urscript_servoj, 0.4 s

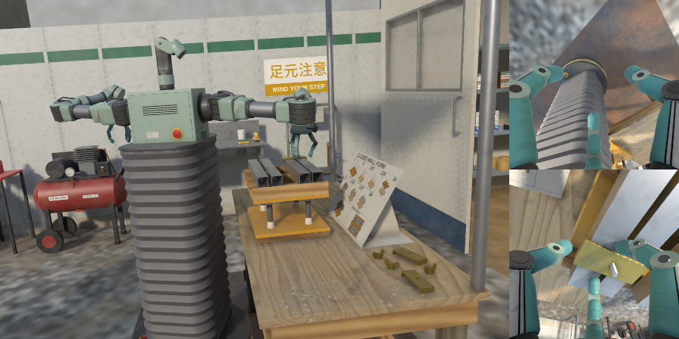R joints 101 118 -94 129 -130 122 45, 171 -519 237, -3 4 -100, -26 96 5, 62, tips 0 -39 146, 33 20 147, -34 20 147. L joints 104 82 -88 121 -126 128 -2, 349 423 314, 0 0 -100, 100 6 0, 84, tips 0 50 147, 43 -25 147, -43 -25 147. Torso joints 429. Base. Camera -1502 -667 537, 96 21 -21, 19 -98 -7
servoj([1.7603, 2.0574, -1.6446, 2.2531, -2.2667, 2.1244, 0.7821]) # right
rq_move(145) # right
set_thumb([0.000, -0.039, 0.146]) # right
set_index([0.033, 0.020, 0.147]) # right
set_middle([-0.034, 0.020, 0.147]) # right
servoj([1.8088, 1.4261, -1.5390, 2.1044, -2.2027, 2.2280, -0.0362]) # left
rq_move(105) # left
set_thumb([0.000, 0.050, 0.147]) # left
set_index([0.043, -0.025, 0.147]) # left
set_middle([-0.043, -0.025, 0.147]) # left
set_torso([0.429])
set_base([0.000, 0.000, 0.0000])

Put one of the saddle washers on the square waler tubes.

servoj([1.8025, 2.0682, -1.6754, 2.3012, -2.2877, 2.1508, 0.8068]) # right
rq_move(144) # right
set_middle([-0.033, 0.020, 0.147]) # right
servoj([1.8031, 1.4276, -1.5405, 2.1064, -2.2012, 2.2185, -0.0306]) # left
rq_move(104) # left
set_middle([-0.044, -0.026, 0.147]) # left
set_torso([0.431])
set_base([0.000, 0.000, 0.0004])
